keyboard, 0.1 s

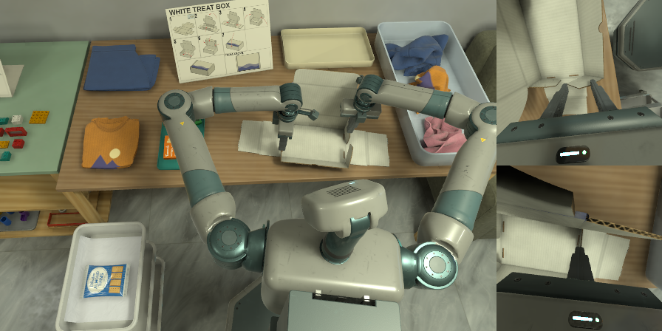R 397 1137 877, 1 99 15, 100 0 -8, 0. L 138 1118 812, 1 99 12, -10 12 -99, 56. Base. Camera 1981, 1 85 53, 100 -1 0

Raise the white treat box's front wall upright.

L> d1 f3 w11 k2 x1
